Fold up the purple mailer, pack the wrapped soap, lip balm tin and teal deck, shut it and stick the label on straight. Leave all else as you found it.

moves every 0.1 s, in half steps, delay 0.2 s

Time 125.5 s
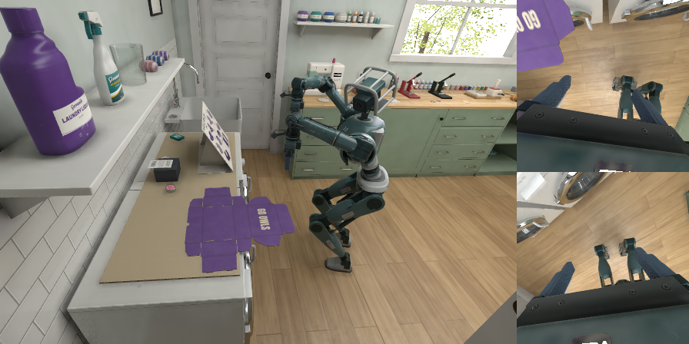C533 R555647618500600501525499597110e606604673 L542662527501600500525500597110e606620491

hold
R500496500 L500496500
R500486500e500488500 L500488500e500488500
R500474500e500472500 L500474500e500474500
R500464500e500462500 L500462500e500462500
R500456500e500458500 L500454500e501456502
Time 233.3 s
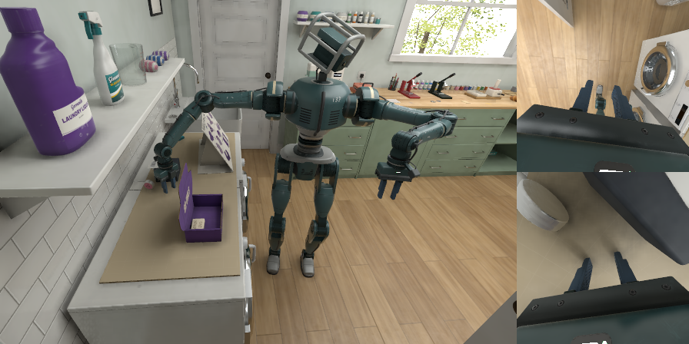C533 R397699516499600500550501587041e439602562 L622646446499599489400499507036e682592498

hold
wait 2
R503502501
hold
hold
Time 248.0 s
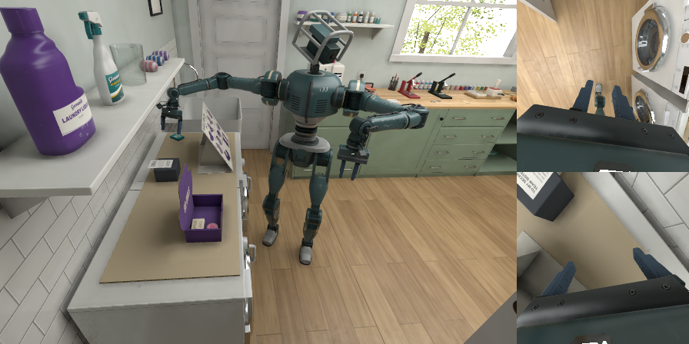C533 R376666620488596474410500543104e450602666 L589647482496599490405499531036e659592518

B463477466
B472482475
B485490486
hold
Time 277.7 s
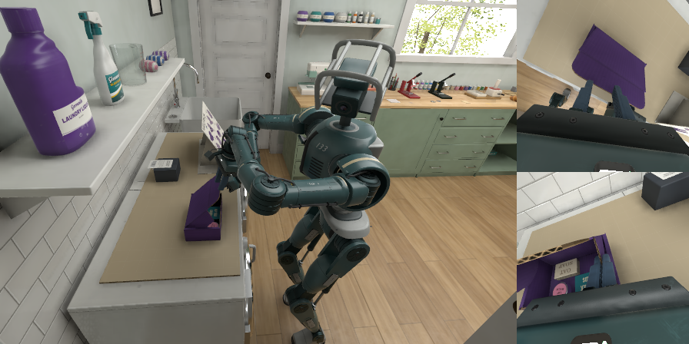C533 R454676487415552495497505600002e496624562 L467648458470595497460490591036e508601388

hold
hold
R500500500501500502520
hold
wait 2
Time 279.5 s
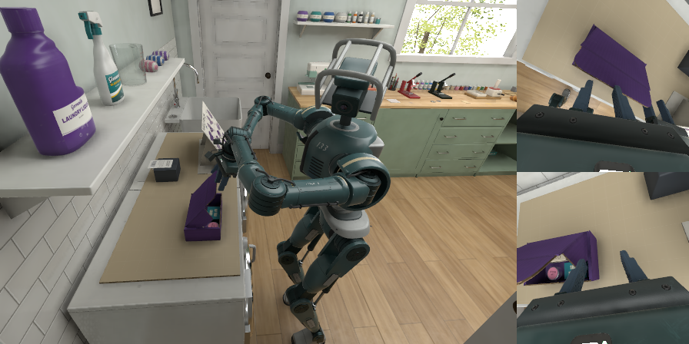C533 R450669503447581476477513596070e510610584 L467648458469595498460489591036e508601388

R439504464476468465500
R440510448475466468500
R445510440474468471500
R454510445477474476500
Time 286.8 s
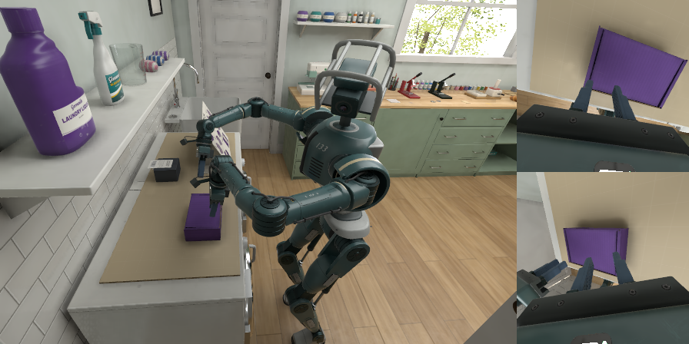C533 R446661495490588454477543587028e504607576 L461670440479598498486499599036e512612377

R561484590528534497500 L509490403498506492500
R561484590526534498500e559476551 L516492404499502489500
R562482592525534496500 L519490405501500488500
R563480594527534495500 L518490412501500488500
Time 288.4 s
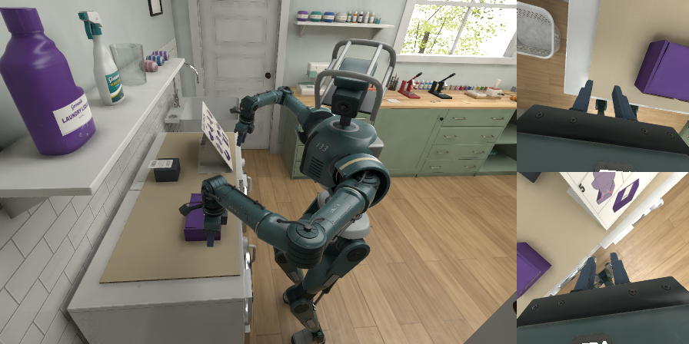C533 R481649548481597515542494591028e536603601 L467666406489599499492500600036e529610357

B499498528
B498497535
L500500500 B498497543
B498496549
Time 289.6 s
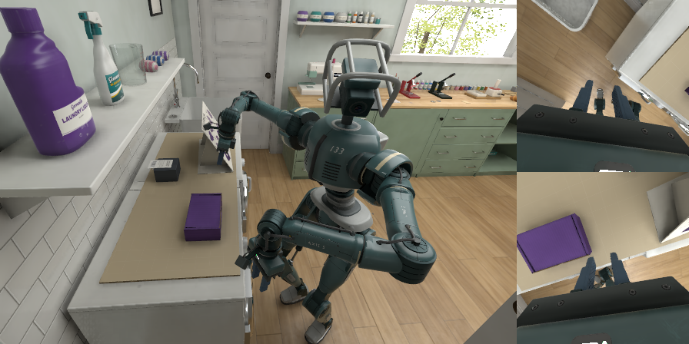C533 R460649497476597505495494600028e484603569 L513666365491599494446500584036e592610351

B497494581
B496494580
B496494579
B497494576
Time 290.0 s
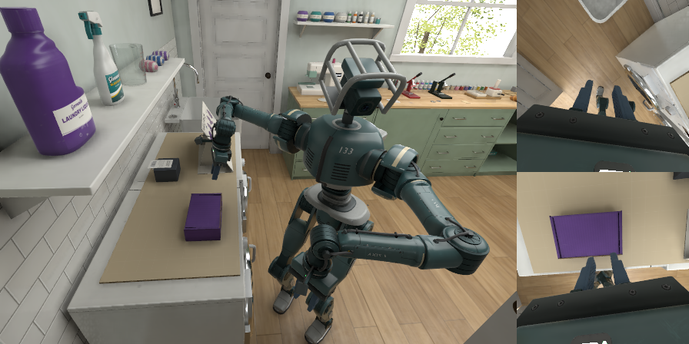C533 R460649468476597499470494595028e465603544 L544666353492599492427500568036e624610359

B497494573
B497495570
B497495566
B497495560
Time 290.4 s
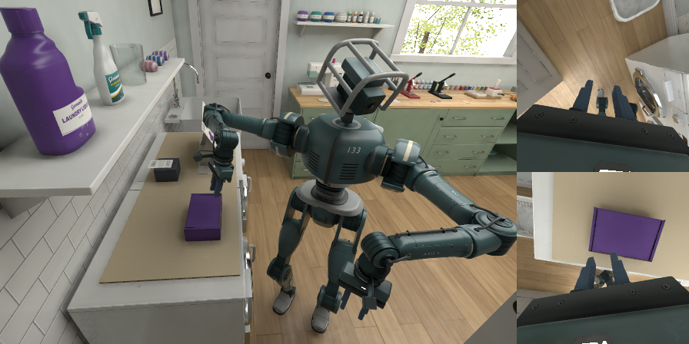C533 R465649443477597493449494586028e453603517 L574666350494599491413500550036e650610374

B497496554
B498496548
B498497541
B498498534
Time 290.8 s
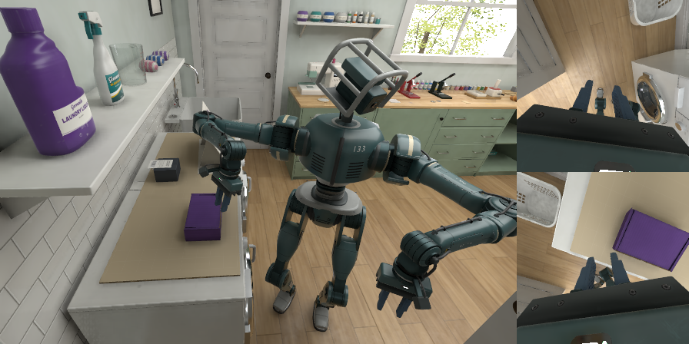C533 R474649425478597490435494576028e448603496 L596666352496599490406500534036e667610388

B499498527
B499498519
B500499510
hold
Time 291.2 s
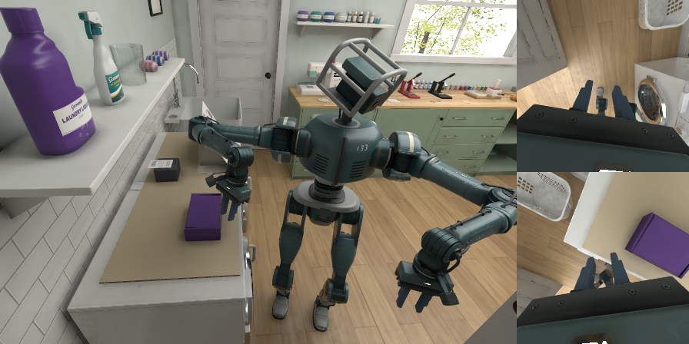C533 R479649416479597488429494570028e447603485 L607666354497599490403500526036e675610397

hold
hold
hold
R467508532501498506500
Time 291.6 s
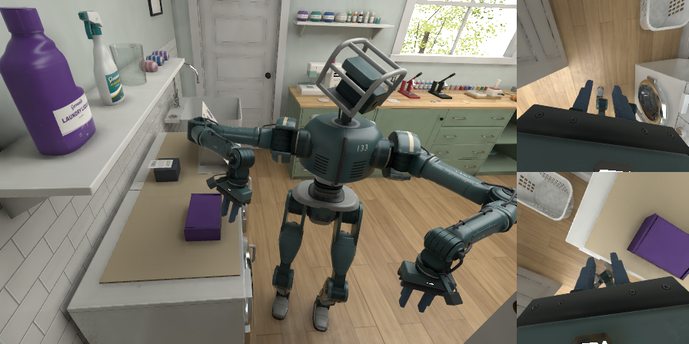C533 R479649415479597488429494570028e447603484 L608666354497599490403500526036e675610397

R433514563503496510500
R419516575503496510500
R418516573505498511500
R419516570506500512500
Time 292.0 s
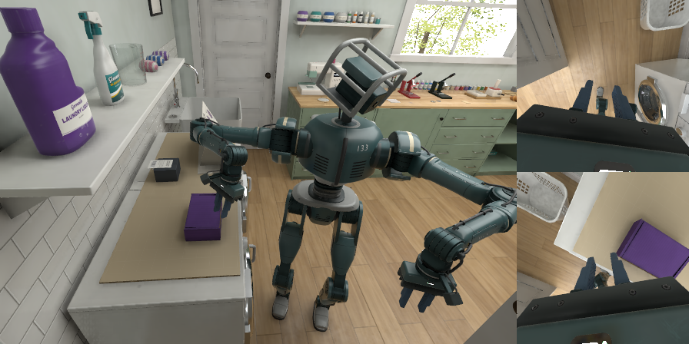C533 R467651427474596488427489568028e447611500 L608666354497599490403500526036e675610397

R415514568506502512500
R414514569509504513500e527540571
R415514570511504512500e530538559
R416512569510506511500
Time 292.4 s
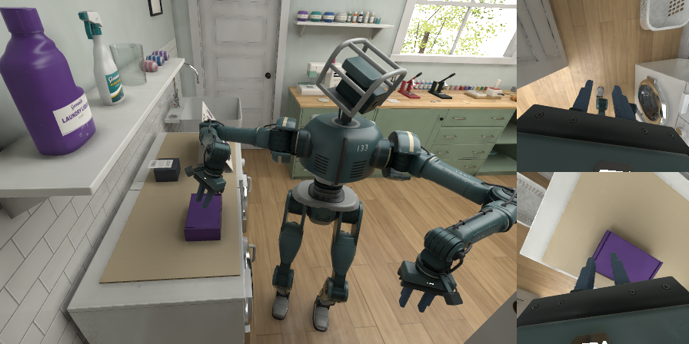C533 R448655442466594494429479568028e453620518 L608666354497599490403500526036e675610397

R415508572511508512500
R416506574513510512500e526492547
R416504574514512511500e522486538
R419500575517512512500e517498525
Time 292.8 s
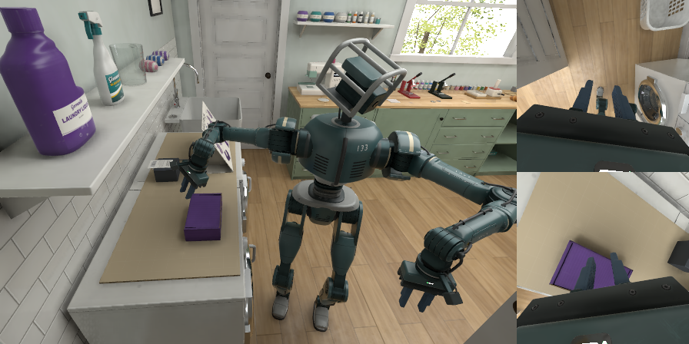C533 R430657459459591504435468569028e460623530 L608666354497599490403500526036e675610397

R421498578517514512500
R423496582519516511500
R425492583521518510500
R428488584521518510500e502488504
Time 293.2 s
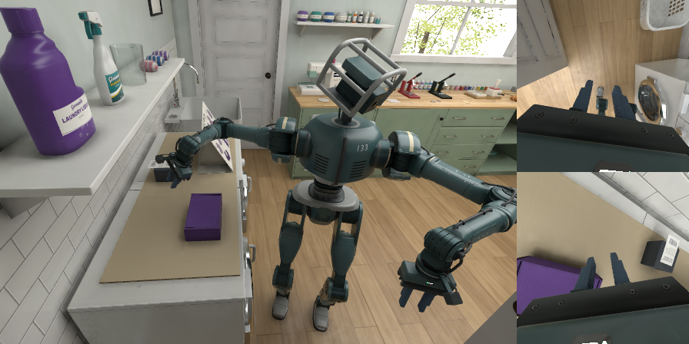C533 R412657477453586520445454570028e463622536 L608666354497599490403500526036e675610397

R431484585523520511500e497488499
R432478586525522510500e495488496
R433474585527522509500
R433472585529524508500
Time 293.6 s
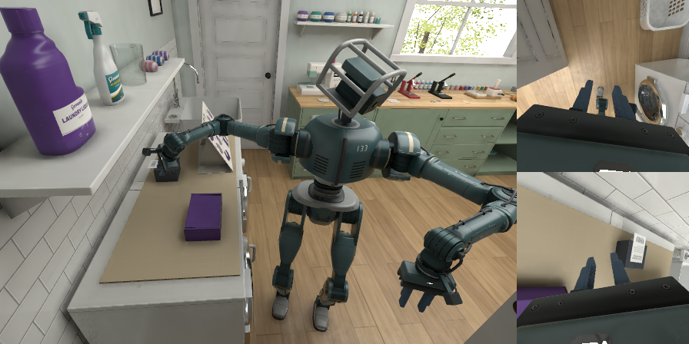C533 R397653496453577542460438567028e463619536 L608666354497599490403500526036e675610397

R433468585533526508500
R436460582536528509500
R436456577536530509500
R438458567537530506500
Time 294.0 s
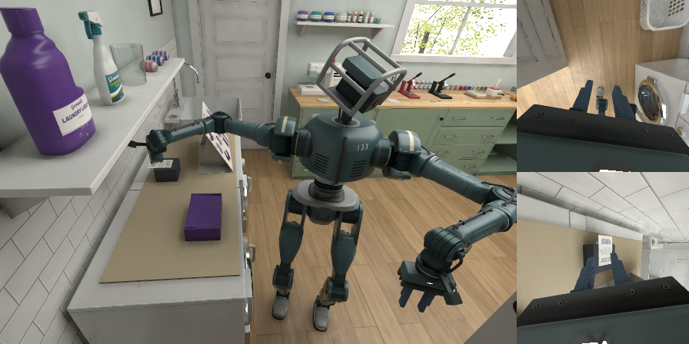C533 R382646516460561568476421556028e459614531 L608666354497599490403500526036e675609397

R441458557538530505500
R458466537530522505500
R482484514513510504500
hold
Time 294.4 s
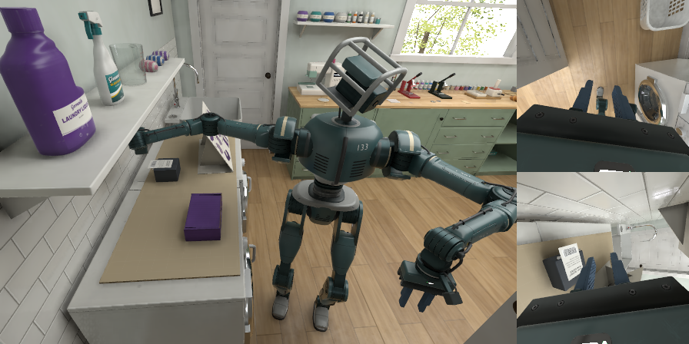C533 R371637529475539589489408538028e451611515 L608666354497599490403500526036e675609397

hold
hold
hold
Re500508500 Le500504500
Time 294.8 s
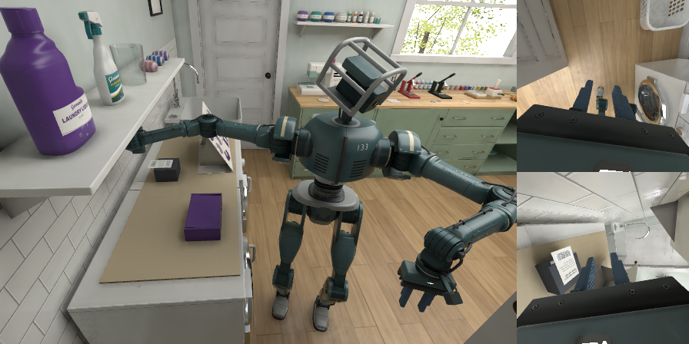C533 R370636529475538589490407536028e451611514 L608666354497599490403500526036e675609397

R499508498 L500508500
R499520498e500522500 L500520500e500522500
R500534500e500536500 L500534500e500536500
R500544500e500544500 L500546500e500544500
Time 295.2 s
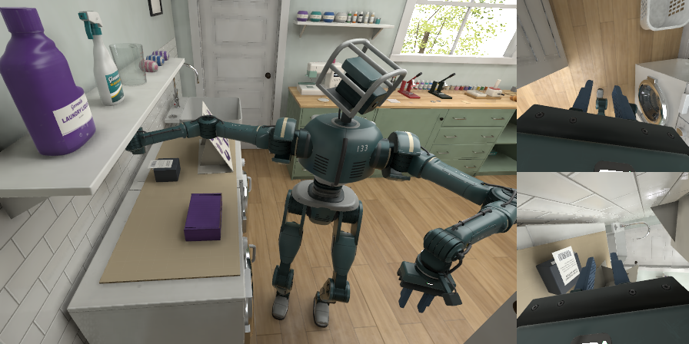C533 R370638529475538589491407536028e451613514 L608668354497599490403500526036e675612397

R500552500e499544498 L500552500e500546500
R500552500e500544500 L500550500e500546500
R500546500e500544500 L500546500e500546500
R500542500e500544500 L500540500e500542500
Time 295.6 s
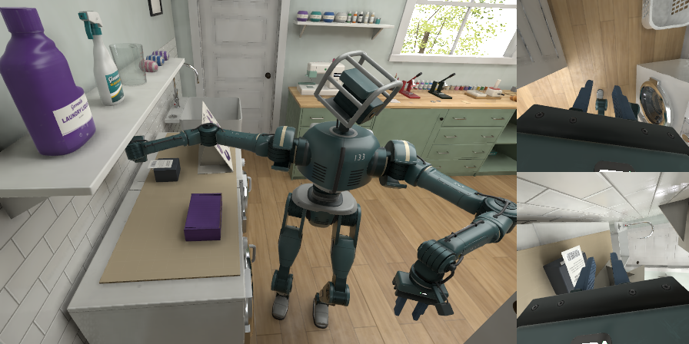C533 R370650529475538589491407536028e451623514 L608679354497599490403500526036e675622397

R500542500e500544500 L500542500e500542500
R500542500e500544500 L500542500e500544500
R500542500e500544500 L500544500e500544500
R500542500e500544500 L500544500e500544500
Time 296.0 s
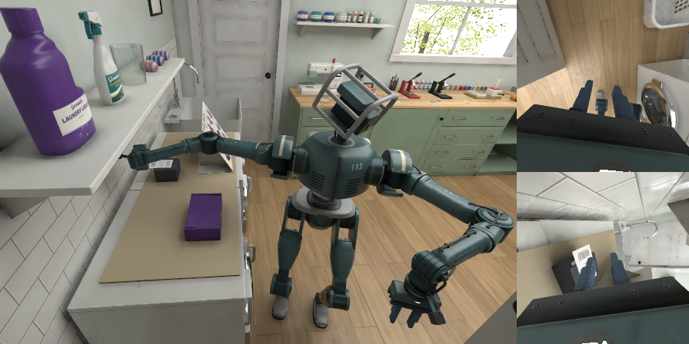C533 R370659529475538589491407536028e451633514 L608689354497599490403500526036e675632397

R500540500e500544500 L500540500e500542500
R500532500e500542500 L500532500e500538500
R500520500e500528500 L500518500e500524500
hold
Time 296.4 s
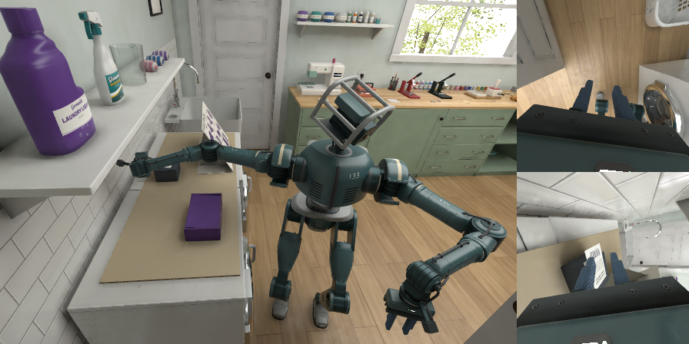C533 R370668529475538589491407536028e451643514 L608698354497599490403500526036e675641397

hold
hold
hold
hold
